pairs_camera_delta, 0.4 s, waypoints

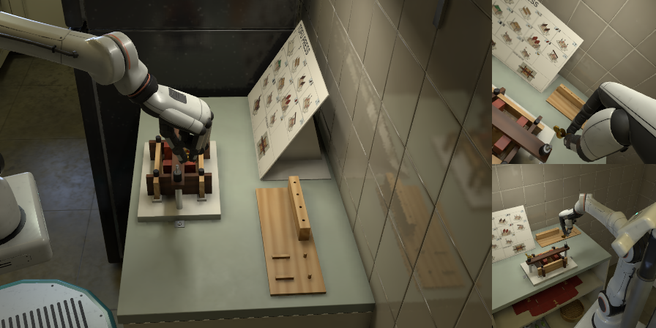R -129 -20 1227, -2 79 62, 99 -8 12, 0, tips 21 56 176, 23 75 178, 9 64 89, -14 61 79, -31 59 72. Base. Camera 950, 3 -78 -62

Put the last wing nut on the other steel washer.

position x=-23 y=+7 z=+4 rotation rx=+0.5 ry=-5.7 rz=-3.0 thumb thumb_x=+2 thumb_y=+17 thumb_z=-6 index index_x=+3 index_y=-18 index_z=-7 middle middle_x=+0 middle_y=+0 middle_z=+0 ring ring_x=+0 ring_y=+0 ring_z=+0 little little_x=+1 little_y=+0 little_z=+0
